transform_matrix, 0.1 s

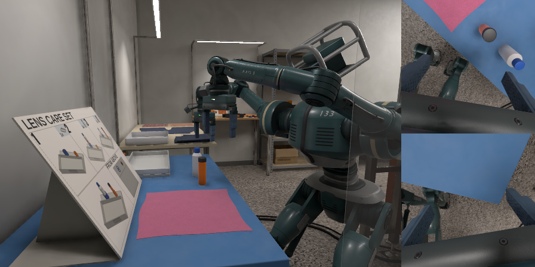R 323 -413 104, 0 0 -100, 7 -100 0, 110. L 469 -97 180, 0 0 -100, 15 -99 0, 110. Base. Camera 940 548 296, -52 -84 -15, -85 53 -1
right matrix: 0.998 0.069 0.004 0.323 0.069 -0.998 0.004 -0.413 0.004 -0.004 -1.000 0.104; gripper: 0.110
left matrix: 0.988 0.153 0.002 0.469 0.153 -0.988 -0.002 -0.097 0.002 0.003 -1.000 0.180; gripper: 0.110
base: 0.000 0.000 0.000

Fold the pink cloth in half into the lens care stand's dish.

right matrix: 0.998 0.069 0.004 0.323 0.069 -0.998 0.005 -0.413 0.004 -0.005 -1.000 0.104
left matrix: 0.988 0.153 0.001 0.469 0.153 -0.988 -0.002 -0.097 0.001 0.002 -1.000 0.180
base: 0.026 -0.028 0.095
